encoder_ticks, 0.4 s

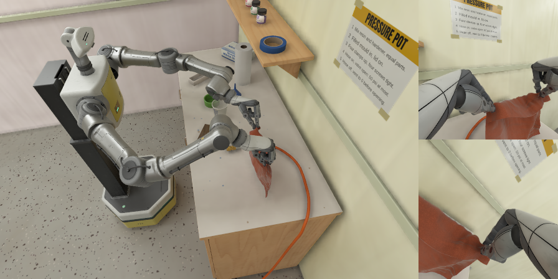R joints 60 69 -24 67 -131 65 -170, 791 -550 232, 28 -27 -92, 94 -13 33, 0, tips 17 40 135, 18 54 135, 7 49 67, -11 46 60. L joints 102 -1 -71 26 -105 26 -121, 785 -359 236, 22 -67 -71, -92 9 -37, 0, tips 18 -46 136, 17 -60 137, 7 -48 68, -11 -47 60. Torso joints 680. Camera 572 -1055 984, 1 65 -76, 99 -10 -7
2729,2833,1777,2815,562,2782,110,0,17,40,135,18,54,135,7,49,67,-11,46,60,3208,2035,1241,2343,849,2341,676,0,18,-46,136,17,-60,137,7,-48,68,-11,-47,60,680

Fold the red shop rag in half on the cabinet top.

2689,2845,1777,2851,562,2766,138,0,22,76,118,26,21,116,7,48,68,-11,46,60,3200,2050,1199,2399,795,2336,775,0,20,-66,128,21,-39,129,7,-48,68,-11,-47,60,679
